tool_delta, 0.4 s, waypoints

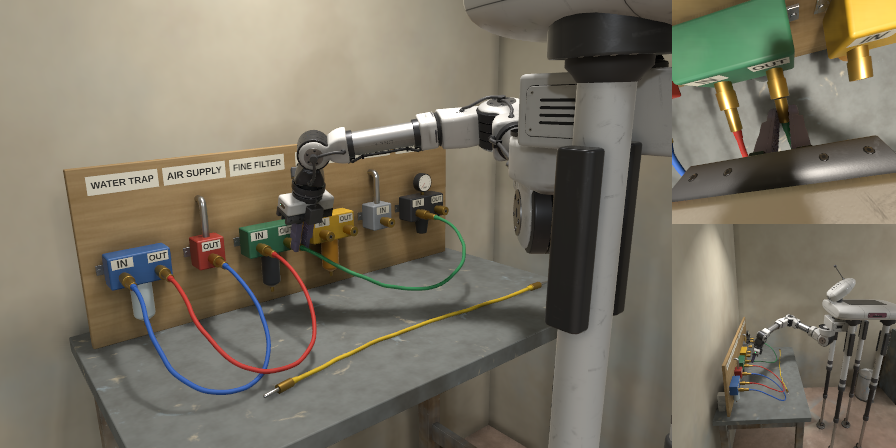R -92 331 1148, -19 94 28, 83 0 56, 14. Base. Camera 488, -1 24 97, 100 4 0

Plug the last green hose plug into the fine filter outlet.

R515501508500502500486 B500500500
